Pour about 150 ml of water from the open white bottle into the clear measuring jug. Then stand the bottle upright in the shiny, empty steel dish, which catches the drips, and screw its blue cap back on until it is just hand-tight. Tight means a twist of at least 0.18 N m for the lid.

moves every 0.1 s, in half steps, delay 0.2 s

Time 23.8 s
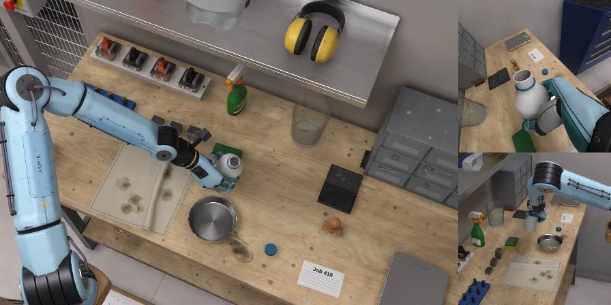C563 R498858413556569546541525412061t515509624i521584625m504587625r487585622l473577609e380760416

R454536411472518479500
R468536435478514483500
R481532458482510488500
R491522478491506493500
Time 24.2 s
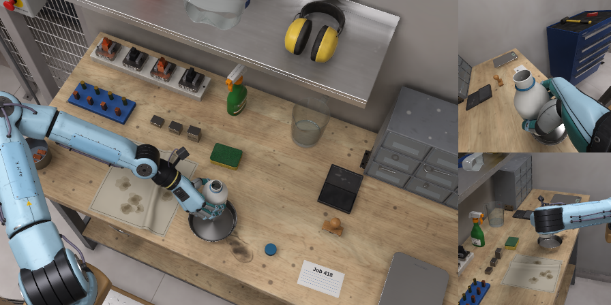C563 R490864396568568528533506406061t515509624i521583626m504587625r487585622l473577609e357793416

hold
hold
hold
hold
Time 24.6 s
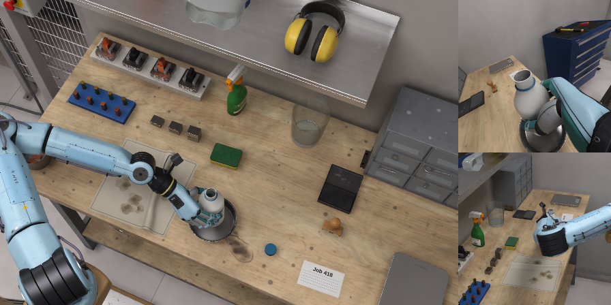C563 R489867393571566523530501405061t515509624i521583626m504587625r487585622l473577609e353804415

hold
R502498499
hold
hold
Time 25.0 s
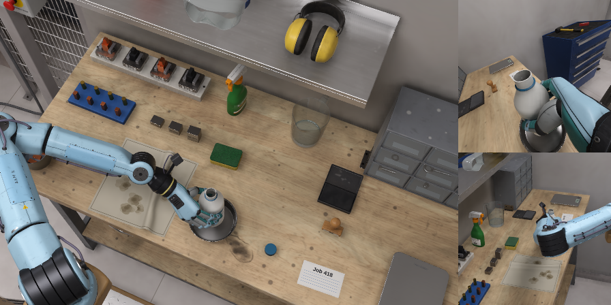C563 R489867393571567523530501405061t515509624i521583626m504587625r487585622l473577609e353804415

R501498497
hold
hold
hold
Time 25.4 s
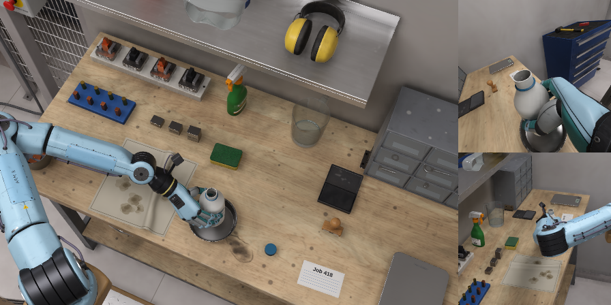C563 R490868393571567523530501405061t515509624i521583626m504587625r487585622l473577609e353804415

hold
hold
hold
hold
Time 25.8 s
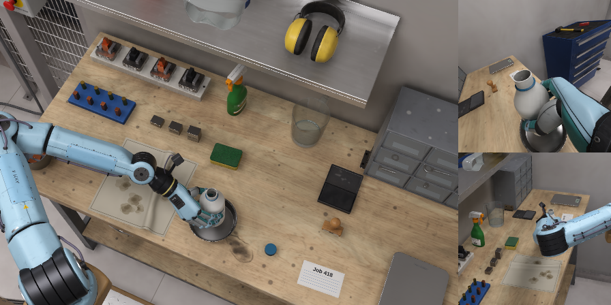C563 R490868393571567523530501405061t515509624i521583626m504587625r487585622l473577609e353804415

hold
R497516499
R497532499
R497544499
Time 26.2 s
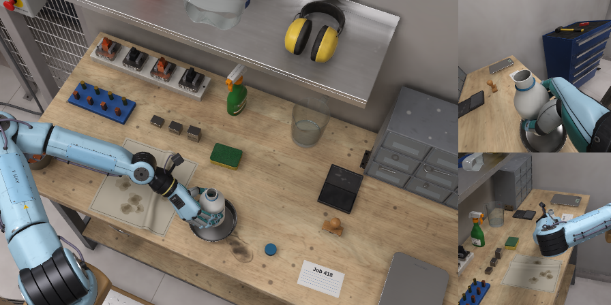C563 R490868393571567523530501405061t515509624i521583626m504587625r487585622l473577609e353804415

R499542496
R499538496
R499532498
R499518498
